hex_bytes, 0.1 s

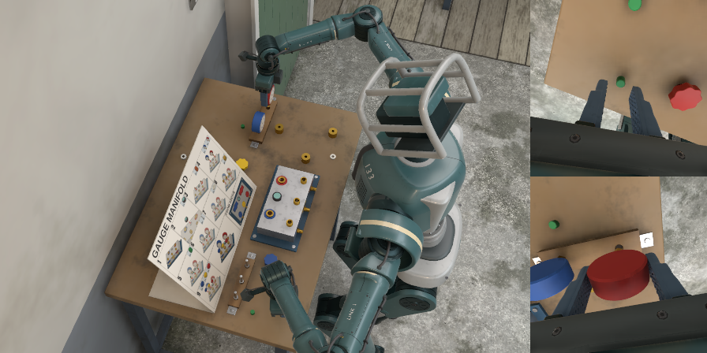R -13 1699 1383, 0 100 -1, 29 1 96, 65. L 29 1746 686, 12 99 -1, 4 0 100, 28. Base. Camera 1784, -1 85 53, 100 1 0

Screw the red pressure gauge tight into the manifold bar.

7C478D70F8008008007FE800800800800800800BDC800800800
